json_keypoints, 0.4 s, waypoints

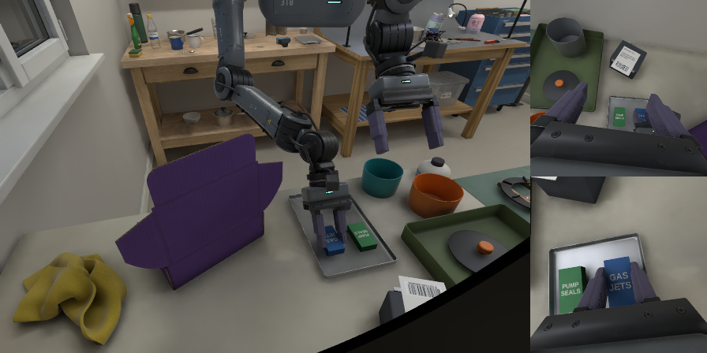R 616 55 33, 57 19 -80, 32 -95 0, 38. L 581 167 263, 69 17 -70, 24 -97 0, 94. Camera 1052 -50 533, -79 -8 -60, -9 100 -1
{"right": {"points": [547.8, 32.7, 129.1, 607.0, 83.0, 33.2, 625.5, 27.9, 33.4]}, "left": {"points": [498.5, 146.5, 347.9, 595.0, 111.8, 263.4, 567.3, 222.3, 263.2]}}

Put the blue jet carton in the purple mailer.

{"right": {"points": [499.4, 36.6, 194.3, 563.7, 77.4, 98.5, 575.3, 30.7, 98.5]}, "left": {"points": [498.8, 146.4, 348.1, 595.3, 111.6, 263.7, 567.5, 222.2, 263.4]}}
